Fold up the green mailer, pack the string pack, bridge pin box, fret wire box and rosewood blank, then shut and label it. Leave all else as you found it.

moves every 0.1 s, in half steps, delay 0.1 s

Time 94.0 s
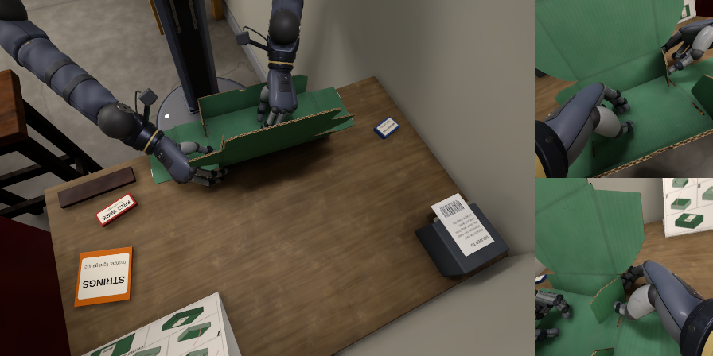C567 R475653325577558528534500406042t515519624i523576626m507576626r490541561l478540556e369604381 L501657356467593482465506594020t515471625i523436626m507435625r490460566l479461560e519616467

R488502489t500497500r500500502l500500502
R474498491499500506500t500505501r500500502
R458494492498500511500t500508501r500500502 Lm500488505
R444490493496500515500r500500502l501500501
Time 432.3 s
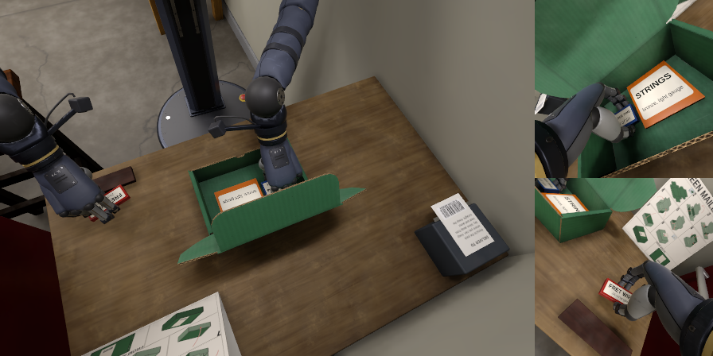C567 R419645298500600500564500423030t515522624i523567625m506567625r490542556l478541551e351592375 L507657312500600500462500593039t515481625i524427626m507427625r490457555l478458551e522602412

R502478499 Lt500505500i500494500m500494500r500502504l500501504
R500492500 Lt500503500i500497500m500496500r500501503l500501503
R500498500 L500496500t500501500m500498500r500502507l501502506
L501484502t500499500r500501504l500500503
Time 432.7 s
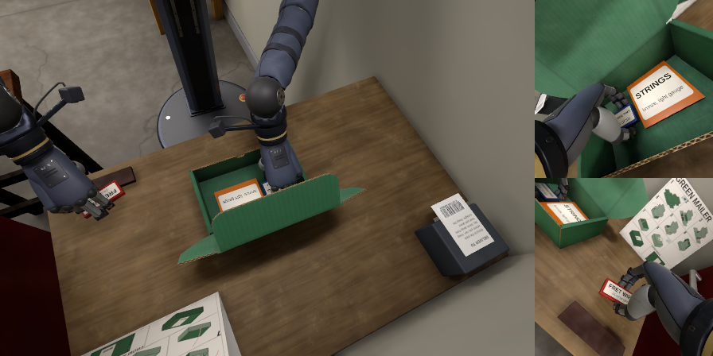C567 R419641298500600500564500423030t515522624i523567625m506567625r490542556l478541551e349590374 L507657312500600500462500593048t515485625i524422626m507422625r490459559l478459554e522602412

L501470502l500500503
L500462500r500500502l500500502e515494497
L500456500r500500502
L500448500
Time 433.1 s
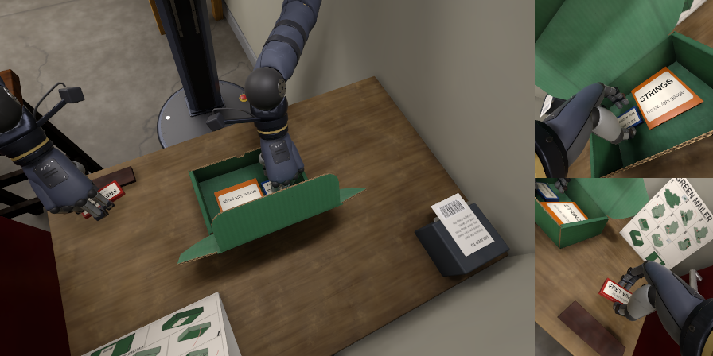C567 R419641298500600500564500423030t515522624i523567625m506567625r490542556l478541551e349590374 L507650312500600500463500593047t515484625i524422626m507422625r490460563l478460558e524602412

L500440500r500500502l501500501
L500434500r500500502
L500434500
L500456500l500501501
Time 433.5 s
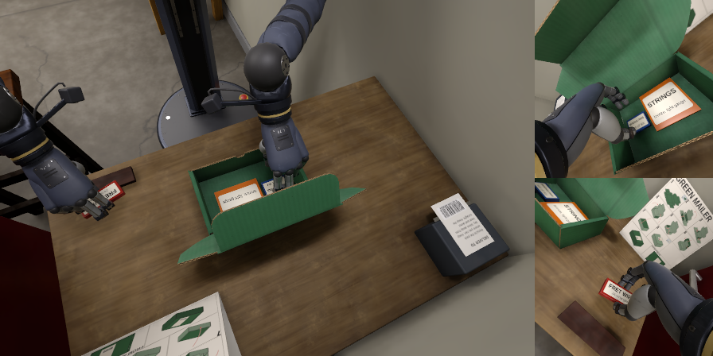C567 R419641298500600500564500423030t515522624i523567625m506567625r490542556l478541551e349590374 L507637312500600500463500593047t515484625i524422626m507422625r490460565l479460559e526600410

hold
hold
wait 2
L501500502
L502498503
